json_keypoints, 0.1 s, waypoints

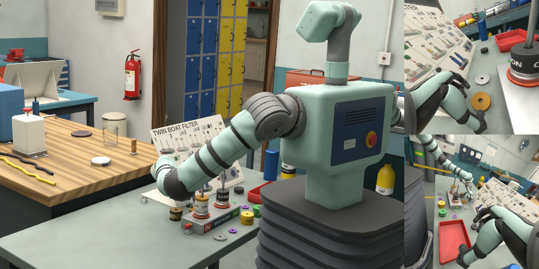R 380 -272 229, -37 21 -91, 50 87 0, 36, tips 13 6 94, 13 73 95, 5 37 62. L 456 141 27, -31 -29 -90, -69 72 0, 36, tips 13 -6 94, 12 -72 95, 5 -36 62. Base. Camera -837 1137 722, 76 -60 -26, -61 -79 4
{"right": {"points": [424.1, -297.3, 337.8, 365.9, -296.3, 229.1, 394.0, -247.8, 229.0], "thumb": [12.9, 6.2, 94.2], "index": [12.7, 72.7, 94.9], "middle": [5.2, 37.0, 62.0]}, "left": {"points": [493.7, 175.7, 135.9, 437.0, 160.9, 27.5, 475.7, 120.4, 27.3], "thumb": [13.1, -5.7, 93.9], "index": [12.5, -72.3, 94.7], "middle": [5.3, -36.5, 62.0]}, "base": [0.0, 0.0, 0.000]}

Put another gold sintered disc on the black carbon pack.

{"right": {"points": [424.1, -296.9, 337.8, 366.0, -296.0, 229.2, 394.2, -247.3, 229.0], "thumb": [12.8, 6.0, 94.5], "index": [12.7, 72.7, 94.3], "middle": [5.2, 36.9, 61.5]}, "left": {"points": [490.0, 172.7, 126.4, 433.3, 157.3, 18.0, 472.3, 116.8, 18.0], "thumb": [13.3, -6.5, 93.4], "index": [12.5, -72.0, 94.3], "middle": [5.3, -36.2, 61.3]}}
